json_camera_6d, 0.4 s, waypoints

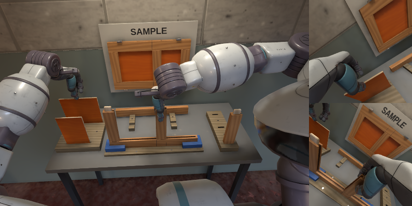R 21 44 795, 4 80 60, -11 -59 80, 25, tips 22 34 153, 30 80 154, 6 78 155. L -360 -48 902, 3 75 66, 4 66 -75, 25, tips 21 -35 153, 30 -81 155, 6 -81 154. Base. Camera 705, -3 -81 -59
{"right": {"position": [0.021, 0.044, 0.795], "rotation": [-0.993, 0.103, -0.065, -0.114, -0.595, 0.796], "gripper": 0.025, "thumb": [0.022, 0.034, 0.153], "index": [0.030, 0.080, 0.154], "middle": [0.006, 0.078, 0.155]}, "left": {"position": [-0.360, -0.048, 0.902], "rotation": [0.999, -0.046, 0.008, 0.036, 0.658, -0.753], "gripper": 0.025, "thumb": [0.021, -0.035, 0.153], "index": [0.030, -0.081, 0.155], "middle": [0.006, -0.081, 0.154]}, "base": [0.000, 0.000, 0.000]}

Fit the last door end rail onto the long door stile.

{"right": {"position": [0.022, 0.036, 0.789], "rotation": [-0.993, 0.103, -0.065, -0.114, -0.595, 0.796], "gripper": 0.035, "thumb": [0.022, 0.030, 0.153], "index": [0.030, 0.086, 0.155], "middle": [0.006, 0.087, 0.155]}, "left": {"position": [-0.360, -0.048, 0.902], "rotation": [0.999, -0.046, 0.008, 0.036, 0.658, -0.753], "gripper": 0.025, "thumb": [0.021, -0.035, 0.153], "index": [0.030, -0.080, 0.155], "middle": [0.006, -0.081, 0.154]}, "base": [0.000, 0.000, 0.000]}
